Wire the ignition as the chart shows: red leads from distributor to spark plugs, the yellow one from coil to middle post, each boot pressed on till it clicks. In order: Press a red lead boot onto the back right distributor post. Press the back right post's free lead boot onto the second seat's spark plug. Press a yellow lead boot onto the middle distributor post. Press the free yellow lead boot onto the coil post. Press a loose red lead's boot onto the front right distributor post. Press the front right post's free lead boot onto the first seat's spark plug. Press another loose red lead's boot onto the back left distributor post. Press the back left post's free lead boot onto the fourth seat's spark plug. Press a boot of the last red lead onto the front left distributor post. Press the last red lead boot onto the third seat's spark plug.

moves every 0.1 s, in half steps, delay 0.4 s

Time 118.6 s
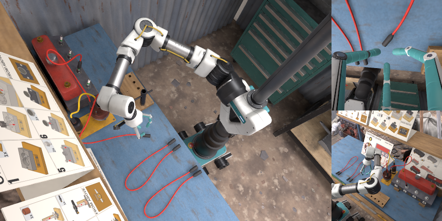C565 R508776344531595501495500600030t500478700i518510700m482511699e504706430

R509582507484510503500
R509592507486510503500
R506592504489508504500e509538533
R505574502492506503500
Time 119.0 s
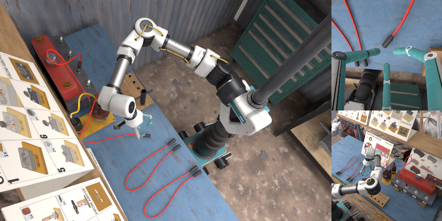C565 R509779344531595499496502600033t500477700i520511700m480511700e504707431

R504550501
R504526501
hold
R504506499i502501501
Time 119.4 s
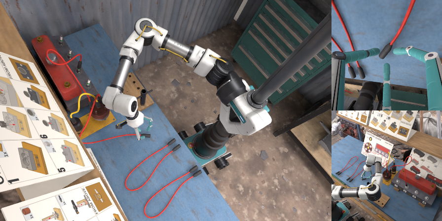C565 R509792344529595491501509600034t500476700i520511700m480512700e506715438

R504504499
Ri503502502
Ri504502502
Rt500506500i499499502m505497500
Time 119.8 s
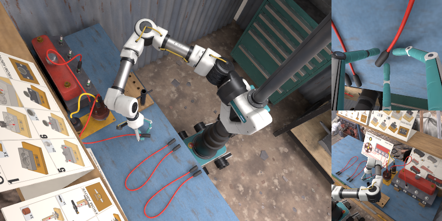C565 R509800344528595488503512599032t500476700i518510698m480512700e506716439

hold
Rt500506500i498499502m505497500
Rt500506500i498498501m505497500
Rt500501500i498498501m501499500
Ri497498501
Rt500514495i488493496m515490494
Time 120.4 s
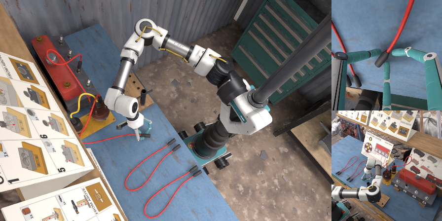C565 R509800344528595488503512599024t500481700i516509698m484509700e506717439

Rt500527489i476486488m531482485
Rt500536484i465479479m540476477
Rt500534485i468477481m531474481
R503486501499500503500t500526490i477480488m513477491
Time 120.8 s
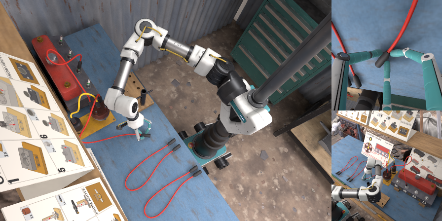C565 R509800344528595488503512599020t500482700i512507699m485509700e506717439

R501462504498500507500t500523491i481482489m508478493
R500426506496502514500i479485489m516482490
R496394512493502524500t500524491
R494374519492502532500
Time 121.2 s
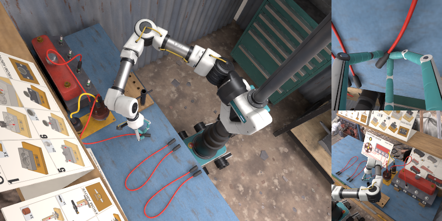C565 R509801344528595488503512599009t500487698i507507697m499510696e506717439

R490372527491504541500
R485378531491504546500t500525491i477484488m518480489e546460564
R484388533489502548500t500523491i478485489m516481490e549464561
R480396534491502548500
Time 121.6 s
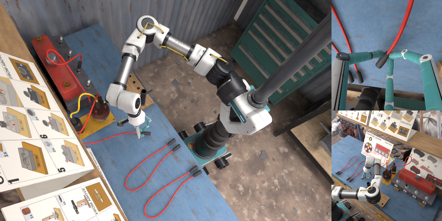C565 R508791345522597486503514599010t500486698i507507697m500510696e508713443

R480400534491500548500
R480402534491502548500t500527489i475483486m520479487
R479406537491500548500t500524492i478485489m516481490
R477410538492502549500
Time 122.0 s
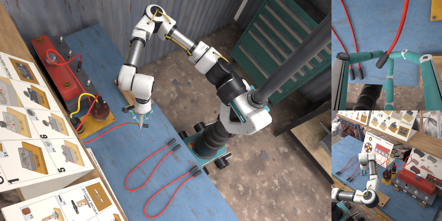C565 R504771350497598479500521598010t500486698i508507697m500510696e515706452

R474416541494502549500
R470424542494502549500t500525490i476484487m518480489
R464434549494502551500t500524491i478485489m516481490
R457448553494502551500
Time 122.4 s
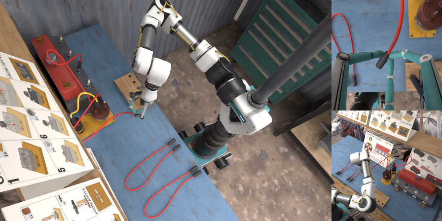C565 R498755355471592474494525597010t500486698i508507697m500510696e522704461

R453462559494502551500
R446474563496504550500
R442486569496504550500
R436492571496504550500
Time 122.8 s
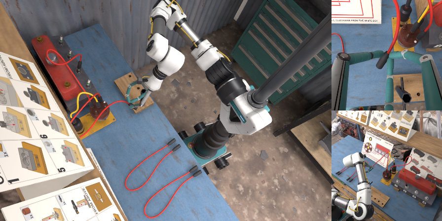C565 R492743361449581471489527596010t500486699i508507698m500510696e529706469

R435498574496504550500e604612561
R433504574496504550500i476486488m514481491e612612552
R431508575496506550500e615606544
R427518576498506549500e616598534
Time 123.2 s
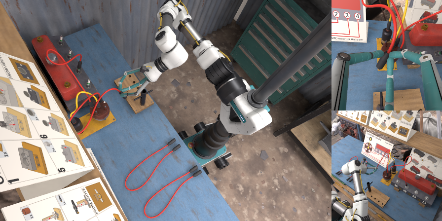C565 R482736371428563470482526595010t500486699i508507698m500509696e539717479

R422530578498506549500t500527489i472484485m517479489e612588524
R419548577501506546500t500530487i469482482m521477486e598578514
R417566572503504539500t500533485i466479480m526475482e576564505
R429574557504502528500
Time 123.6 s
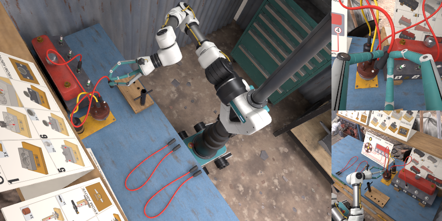C565 R468734385412536470477522595010t500486699i508507698m501509696e555734488

R447564538504502518500e530550494
R467544520501500510500t500532486m520476485e518548490
R484522508502500506500t500529488i466483482m515479488
Rt500523492i473487488m508483493
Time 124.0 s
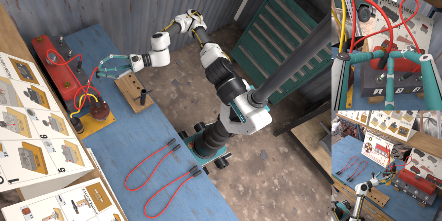C565 R453740398404512474476516596010t500487698i509506698m503509695e570747491

hold
hold
hold
hold
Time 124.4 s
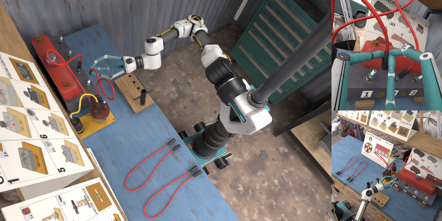C565 R445748403404504474475513596012t500487698i512504698m508508693e574754490

hold
hold
R502496499
hold
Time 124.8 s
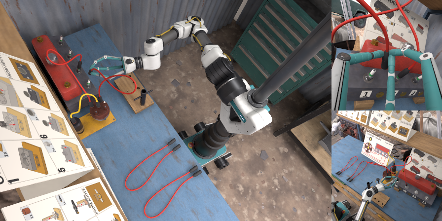C565 R445749403404504474475512596012t500487698i512504698m508508693e574754490

hold
hold
hold
hold
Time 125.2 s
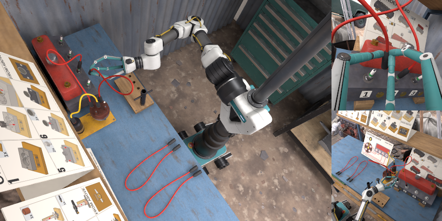C565 R445749403404504474475512596012t500487698i512504698m508508693e574754490

hold
hold
hold
hold
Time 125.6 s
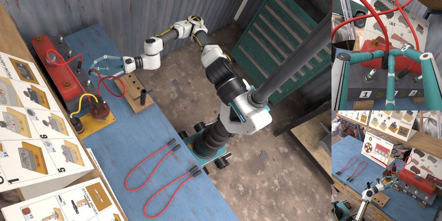C565 R445749403404504474475512596012t500487698i512504698m508508693e574754490

hold
hold
R504500499485502499500
R503502497469502496500e512550485
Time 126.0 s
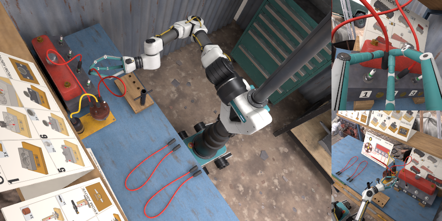C565 R445749403404504474475512596012t500487698i512504698m508508693e574754490

R502504495456502496500
R500506494454502495500e515582469
R500506494452502496500
R502506493454502495500
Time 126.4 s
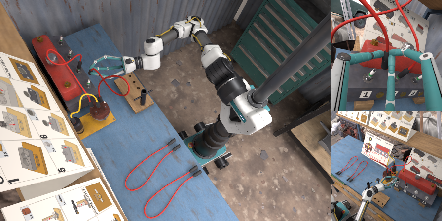C565 R445749403403504474475514596012t500487698i512504698m508508693e574755489

R502504493467500497500
hold
hold
hold
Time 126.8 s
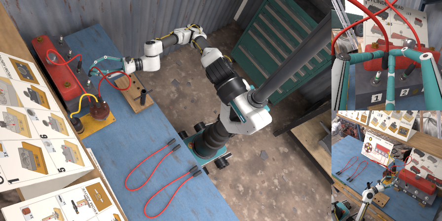C565 R445750403403500475477538590012t500487698i512504698m508508693e576767485

hold
hold
hold
hold
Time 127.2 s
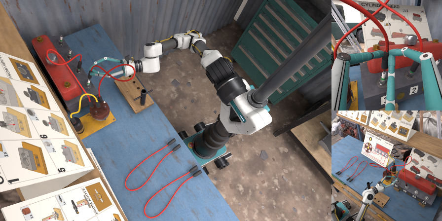C565 R445750402403498475478551583012t500487698i512504698m508508693e577773482

hold
hold
hold
hold
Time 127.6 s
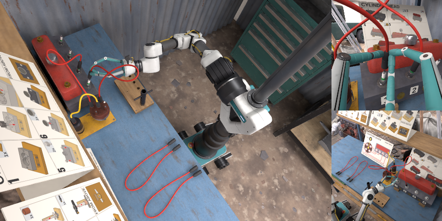C565 R445750402403498475478551583012t500487698i512504698m508508693e577773482

hold
hold
hold
hold
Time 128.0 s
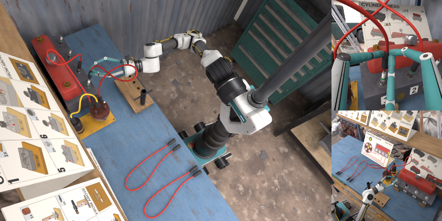C565 R445750402403498475478551583012t500487698i512504698m508508693e577773482

hold
hold
hold
hold
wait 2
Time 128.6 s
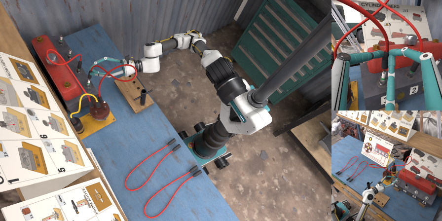C565 R445750402403498475478551583012t500487698i512504698m508508693e577773482

hold
R501504497501500497500
R499512496502500495500
R497516497e499502498
R497514497
R498512494
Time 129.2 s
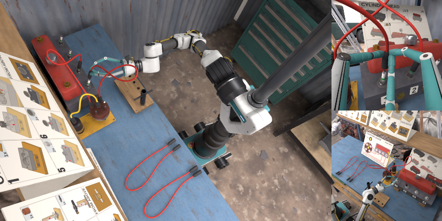C565 R445751402403498475478551583012t500487698i512504698m508508693e577773482

R500512494e505520490
R498514494e505528485
R496516495e509534482
R496518495e509530482
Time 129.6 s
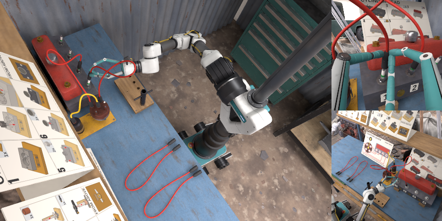C565 R444753402403501475479550584012t500487698i512504698m508508693e576773482

R496522495e509530482
R496524495e509528482
R494524496e508528480
R494522494e506526481
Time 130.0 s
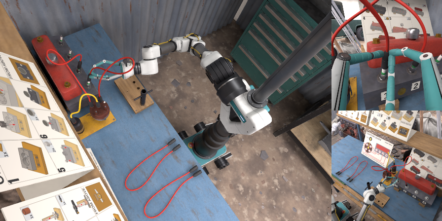C565 R443756401403501475479550584012t500487698i512504698m508508693e577778479

R494524496e508526480
R492528494t500527489i468485485m511481491e507524483
R490532495t500531487i464484482m514479489e505520485
Rt500534485i459482479m517478486
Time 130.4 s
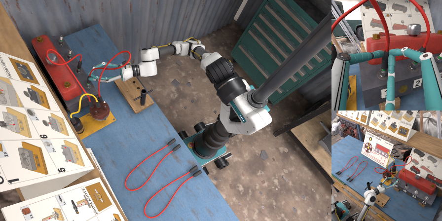C565 R442760401403500475479550584012t500487699i513504698m508508693e578783476

hold
hold
hold
hold
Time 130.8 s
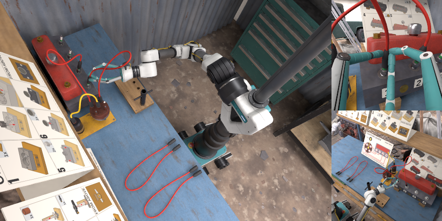C565 R442761400403498475477550583015t500486699i515503698m510507692e579787472

hold
hold
hold
R493514498
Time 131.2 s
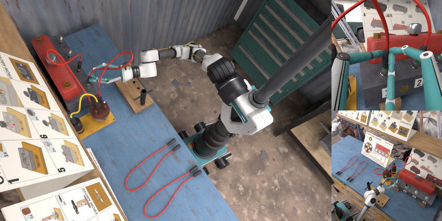C565 R442761400403498475477551583016t500486699i516502698m511506692e579788472

R497504499
R500496500
R500494500
R500490500
R500490500
hold
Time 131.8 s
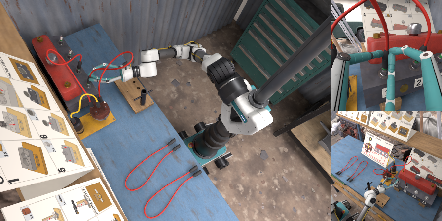C565 R442761400403499475478551583015t500486699i515502698m511506692e579787472

R501492502
hold
hold
R501490502
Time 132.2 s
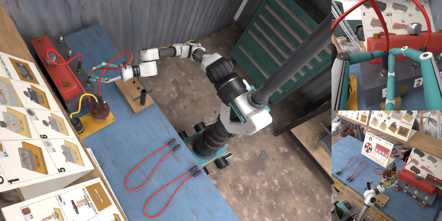C565 R442760400403501475479551583013t500487698i514503698m509507692e578786473

R503488501
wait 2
Rt500532486i461481479m518479486
R501490504t500523491i471487486m509484493
Rt500505498i490498496m490496502
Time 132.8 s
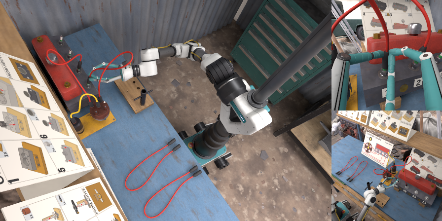C565 R442760400403501475479551584012t500488698i513504698m509507693e578786474

Rt500492501i504506501m476504506
Rt500490501i507507501m475504506
Rt500490501m477502506
Rt500496501i504502501m485501504
Rt500500501m488498502
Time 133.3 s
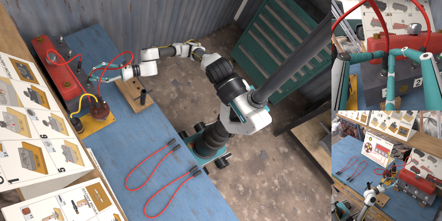C565 R442760400403501475479551584011t500487698i512504698m507508693e579785474

Rt500502500m489496502
Rm491494501
R505498496m491493501
R516496498503498497500m492492501
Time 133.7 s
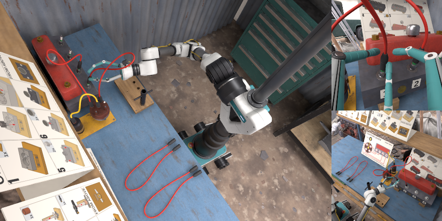C565 R442759401403501475479550584031t500476699i519511699m485515699e578785474

R534494501508496493500m492491501
R561490504516490484500m493491500
R580484506524486477500m498493499
R584482504529484473500m506502499e535374575
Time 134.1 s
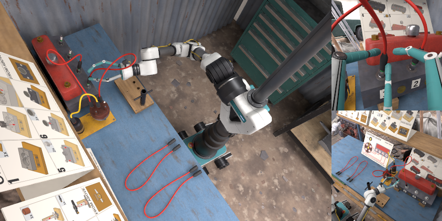C565 R442759402403501476479550584032t500478700i519511700m481515700e578785474

R580480499532484470500m507504499e521380560
R572480494534484469500m506504499e510398547
R568478489534482469500
R565478486534482471500
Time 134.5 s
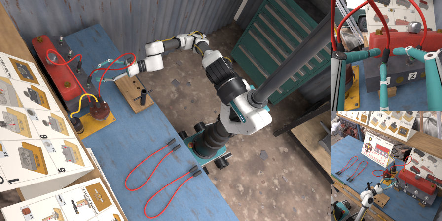C565 R450759403404510472479545587034t500478700i519511700m473506700e583775482

R563478486534482471500
R562478484534482471500
R562478484534482471500
R564478484534482471500
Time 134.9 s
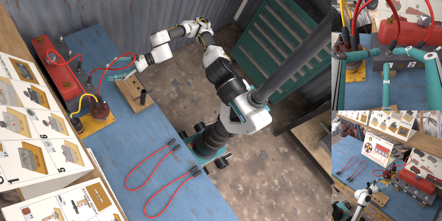C565 R464757402412534467477531592031t500478700i519511700m481511699e584757490

R564478484534482471500
R564478482534484471500
R561480481534484469500
R560480479534486469500
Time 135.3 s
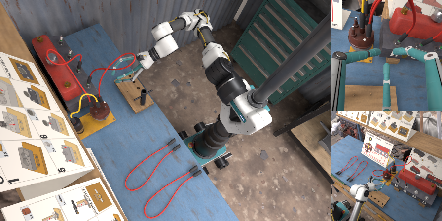C565 R473756400421552467472518594031t500478700i519511700m481511699e579746493

R561482474534486469500
R559484469533488467500
R555488464533488467500
R552490456532490465500
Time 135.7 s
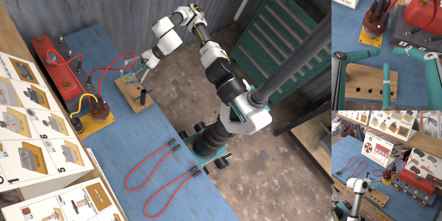C565 R484754398434570472465505594031t500478700i519511700m481511699e567737492

R551492452532490463500
R549496447532492463500
R548498445529494462500e404436415
R547500441527494461500
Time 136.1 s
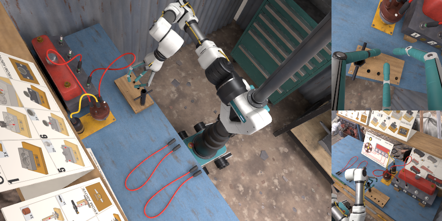C565 R496753393452586483457493590031t500478700i519511700m481511699e550726486

R546500439524496460500
R546504439523496458500
R546508437521498457500
R548512432518498455500
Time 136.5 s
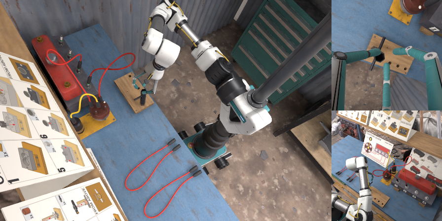C565 R505753386472596498451488586031t500478700i519511700m481511699e531714472

R552518425514496457500e446488413
R557528414511496460500
R564536403509494465500
R568542398505494473500
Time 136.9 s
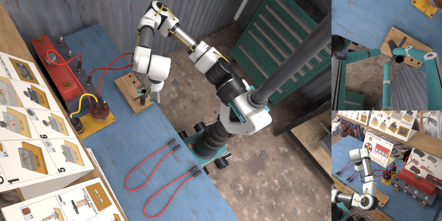C565 R514754377496599510446489584031t500478700i519511700m481511699e518706456

R571546395502494480500e458510398
R572552396500494487500e466512402
R571558401e471510400
R570568403499498496500
